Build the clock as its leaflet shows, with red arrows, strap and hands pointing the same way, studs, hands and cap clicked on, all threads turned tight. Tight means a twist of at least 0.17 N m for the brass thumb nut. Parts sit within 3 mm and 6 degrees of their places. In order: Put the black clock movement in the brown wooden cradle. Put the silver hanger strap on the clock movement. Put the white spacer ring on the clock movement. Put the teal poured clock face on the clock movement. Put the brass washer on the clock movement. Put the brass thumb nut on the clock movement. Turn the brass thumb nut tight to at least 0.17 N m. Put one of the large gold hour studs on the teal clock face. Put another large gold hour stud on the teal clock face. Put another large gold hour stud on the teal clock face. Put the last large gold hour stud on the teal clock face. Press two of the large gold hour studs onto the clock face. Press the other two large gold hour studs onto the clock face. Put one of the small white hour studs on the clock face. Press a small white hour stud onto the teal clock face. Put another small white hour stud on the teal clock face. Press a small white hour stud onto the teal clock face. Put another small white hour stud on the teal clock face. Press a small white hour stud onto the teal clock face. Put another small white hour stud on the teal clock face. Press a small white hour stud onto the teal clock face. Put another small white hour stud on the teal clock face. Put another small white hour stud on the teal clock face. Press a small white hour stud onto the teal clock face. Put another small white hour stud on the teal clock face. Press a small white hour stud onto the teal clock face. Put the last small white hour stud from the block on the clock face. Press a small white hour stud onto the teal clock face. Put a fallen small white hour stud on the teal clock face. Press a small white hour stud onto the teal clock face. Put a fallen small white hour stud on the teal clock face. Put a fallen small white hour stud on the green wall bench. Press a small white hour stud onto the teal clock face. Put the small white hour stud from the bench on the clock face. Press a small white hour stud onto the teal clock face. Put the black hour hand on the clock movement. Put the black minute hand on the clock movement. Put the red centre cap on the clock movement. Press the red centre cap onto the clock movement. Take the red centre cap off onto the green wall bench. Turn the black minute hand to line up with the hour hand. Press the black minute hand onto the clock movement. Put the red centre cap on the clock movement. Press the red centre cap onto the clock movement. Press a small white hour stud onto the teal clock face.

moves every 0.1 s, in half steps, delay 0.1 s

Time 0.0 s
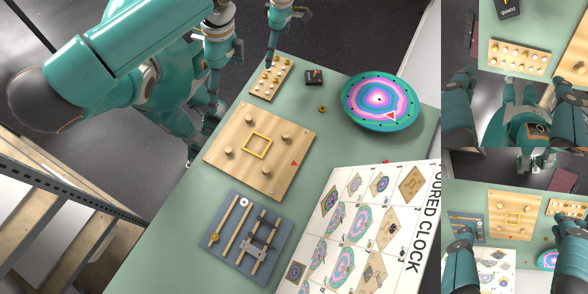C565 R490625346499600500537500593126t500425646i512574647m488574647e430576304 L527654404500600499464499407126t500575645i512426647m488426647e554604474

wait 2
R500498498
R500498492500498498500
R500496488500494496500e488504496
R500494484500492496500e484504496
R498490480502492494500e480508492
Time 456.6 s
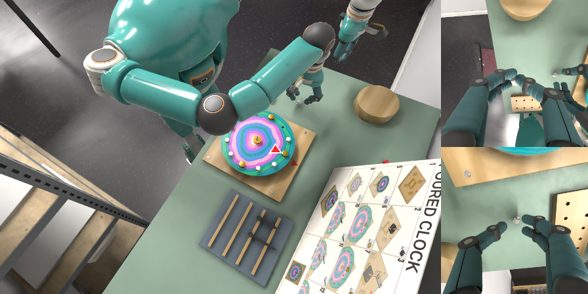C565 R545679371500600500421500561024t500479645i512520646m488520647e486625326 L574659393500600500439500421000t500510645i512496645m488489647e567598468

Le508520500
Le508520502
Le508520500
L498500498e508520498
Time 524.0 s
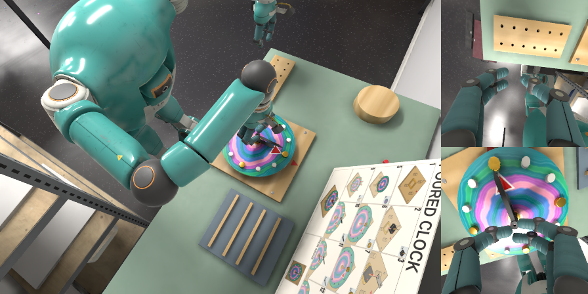C565 R509671336499600495426496433002t500488630i512512631m488503628e456623287 L518659416500600500455500411020t500519645i512482647m488482647e513618489

R498506502
R498506500
R500508500
R500508500
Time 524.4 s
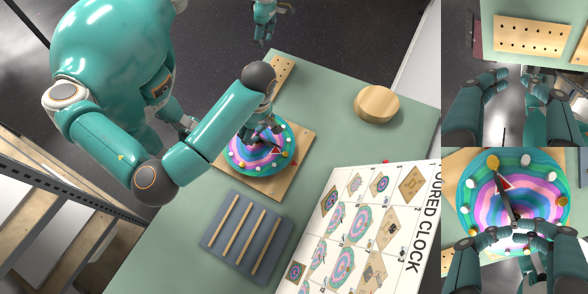C565 R508672336499600495425496434002t500488630i512512631m488503628e456624287 L518659416500600500455500411020t500519645i512482647m488482647e513618489

hold
hold
hold
R500504500
R500506500
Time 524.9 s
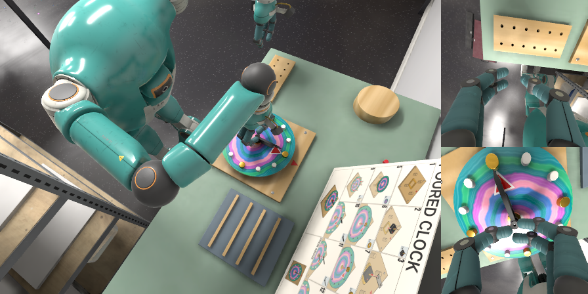C565 R508673336499600495425496434002t500488630i512512631m488503628e456625287 L518659416500600500455500411020t500519645i512482647m488482647e513618489

R500508500
R500508500500498500500
R500514500
R500518500
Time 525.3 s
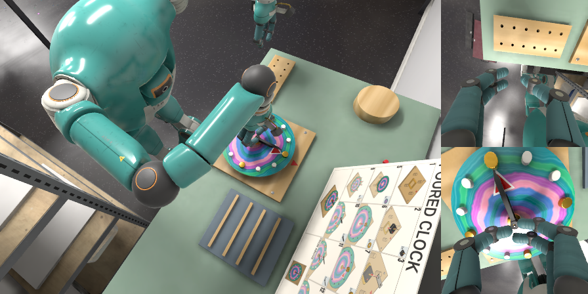C565 R508675336499600495426496433002t500488630i512512631m488503628e456625287 L518659416500600500455500411020t500519645i512482647m488482647e513618489

R500526500
R500530500
R498526500
Rt500504499i500492499
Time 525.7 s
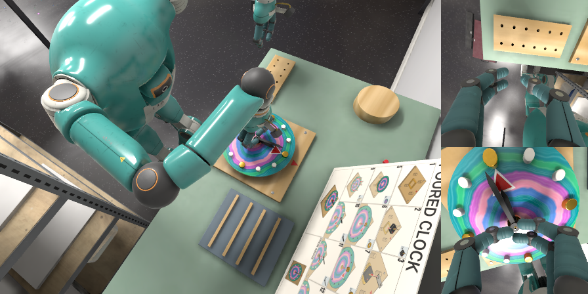C565 R509677336500600494426496433001t500490627i512512629m488503628e456627287 L518659416500600500455500411020t500519645i512482647m488482647e513618489

R500510500
R500502500
R500496500
R500492500
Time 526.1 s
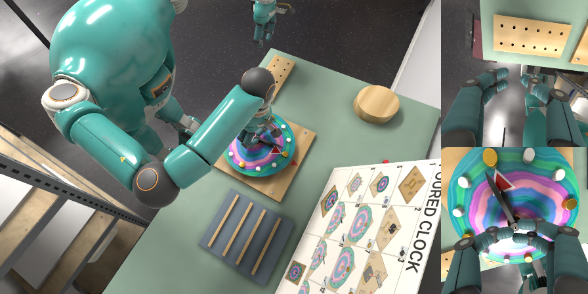C565 R509677336500600494426496433001t500490627i512512630m488503628e456626287 L518659416500600500455500411020t500519645i512482647m488482647e513618489

R500494500
Ri500493497m500501500
Rm500500501
Rt500506496m500499500
Rm500499500
hold
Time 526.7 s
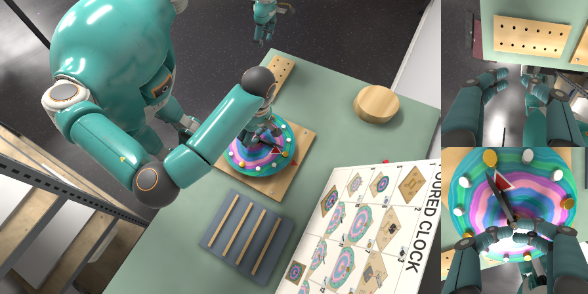C565 R508676336499600495426496433001t500489629i512512631m488503628e456626287 L518659416500600500455500411020t500519645i512482647m488482647e513618489

Rt500504497i500494497
Rt500501499i500498499
R500500500t500499500i500501500m500501500
Rt500498500i500502500m500503500
Rt500497499i500504500m500504500
Rt500496499i500505500m500505500
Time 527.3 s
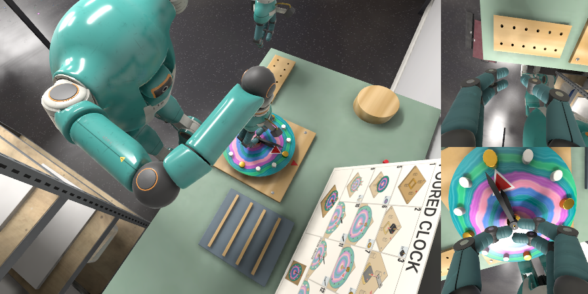C565 R508676336499600495426496433003t500488630i512513631m488504628e456626287 L518659416500600500455500411020t500519645i512482647m488482647e513618489

Rt500492501i500507500m500511502
Rt500495500i500503500m500510502
Rm500508502
Ri500499500 Lt500501500i500499500
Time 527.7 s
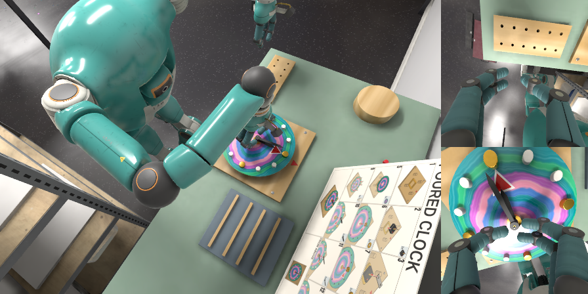C565 R508676336499600495426496433017t500481630i512519631m488513630e456626287 L518659416500600500455500411020t500519645i512482647m488482647e513618489

Lt500508503i500492502m500492502
Rm500501500 Lt500526506i500474505m500474505
Lt500543503i500456502m500458503
Lt500547497i500454497m500457498
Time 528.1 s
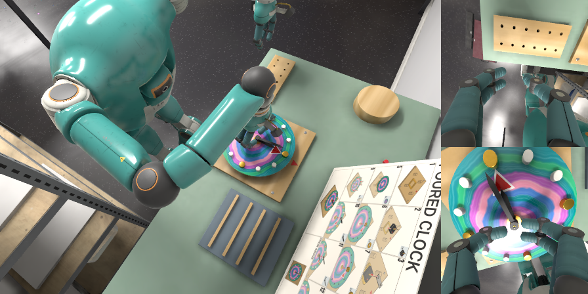C565 R508676336499600495426496433019t500481629i512518631m488517630e456626287 L518659416500600500455500411038t500528649i512473649m488473649e513618489

Li500467495m500467495
Lt500517495
Lt500505498
Lt500502499
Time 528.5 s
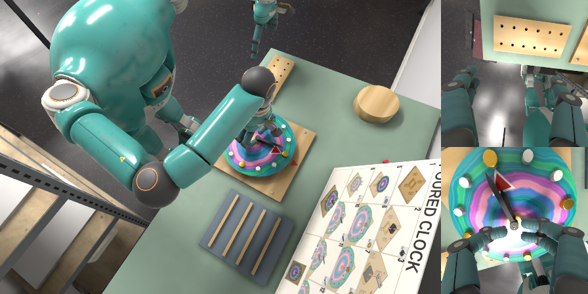C565 R508676336499600495426496433019t500481629i512518631m488517630e456626287 L518659416500600500455500411126t500573646i512428647m488429648e513618489

R500498500 L500500498t500496500i500504500m500503500
R500488500 L496498488t500488500i500512500m500512500
R498476498 L492498478t500488500
R490466492500498500500 L492498476t500490499i500510499m500510499
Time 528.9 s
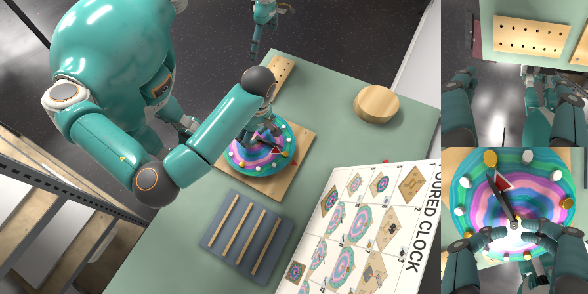C565 R508675336499600495426496433019t500481629i512518631m488517630e456626287 L518658415500600500455500411121t500570646i512432647m488431647e514619488

R474464482500494500500 L494498480t500493499i500510499m500510499
R443468461502488500500 L496498488t500495500i500511500m500510500
R415476441502482502500 Lt500495500i500512500m500511500
R399480431504478502500 Lt500494500i500512498m500512499
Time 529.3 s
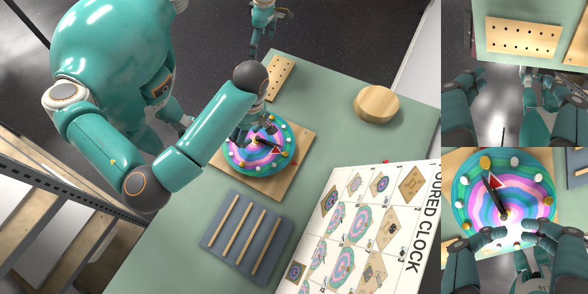C565 R502668332500600495429496430019t500481629i512518631m488517630e451622282 L517658411500600500455500411096t500558645i512446647m488445647e517620483

R397480432504478500500 Lt500492500i500512494m500511495
R397480432502478500500e385480438 Lt500492500i500513488m500512490
R399480431502478502500 Lt500491499i500512486m500513485
R405482435502478502500 Lt500491496i500511490m500511489
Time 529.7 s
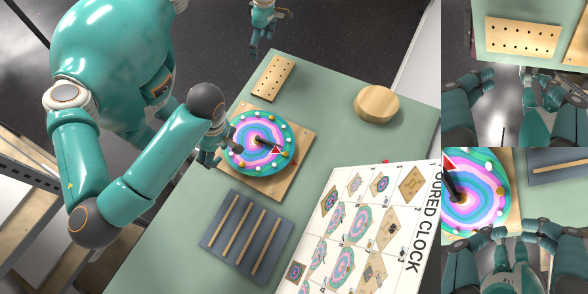C565 R480663317501600498441498419019t500481629i512518631m488517630e428620266 L517658411500600499455499411072t500550646i512462641m488460642e517620483

R417486443502480502500 Lt500491492i500510495m500510494
R439488459502486502500 Lt500491488i500509498m500510498
R464492475502492500500 Lt500489487i500512499m500512499
R484496488 Lt500490492i500505500m500506500
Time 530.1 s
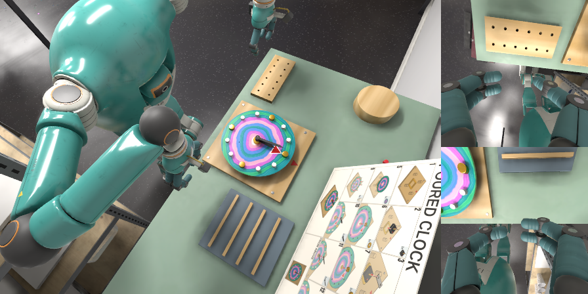C565 R463660305500600500453500412019t500481629i512518631m488517630e405616260 L516658411500600499455499411047t500538638i512475631m488474631e517620483

Lt500492496i500505500m500505500
R500500500500500502500 Lt500494499i500503500m500504500
Lt500495500i500503500
Lt500492500
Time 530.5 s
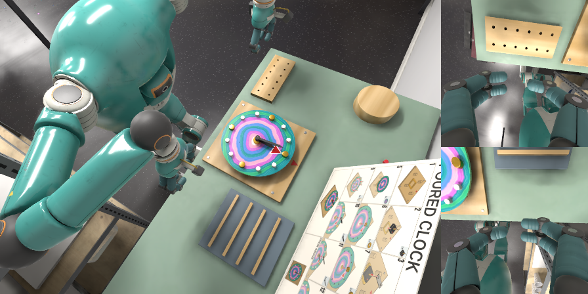C565 R461659304500600500455500411019t500481629i512518631m488517630e401615260 L517658411500600500455500411028t500527629i512482631m488482631e517620483

Lt500494500 B502500498
Lt500495500 B511501490
Lt500500499 B525502478
L506504498502500500500t500496498i500505498m500504498 B540502465
